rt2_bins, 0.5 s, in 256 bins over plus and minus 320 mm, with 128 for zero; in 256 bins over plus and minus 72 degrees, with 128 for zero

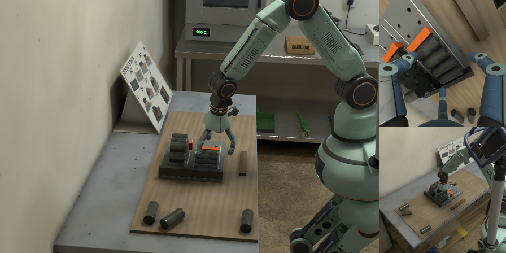R 447 88 108, 9 -13 -99, -32 93 -15, 107, tips 0 -62 147, 53 31 147, -54 31 147. Base. Camera 374 1714 993, 9 -89 -44, -99 -10 2

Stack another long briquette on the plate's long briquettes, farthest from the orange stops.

0 111 182 129 129 130 180 62 128 128 128 128 128 128 128 128 128 128 128 128
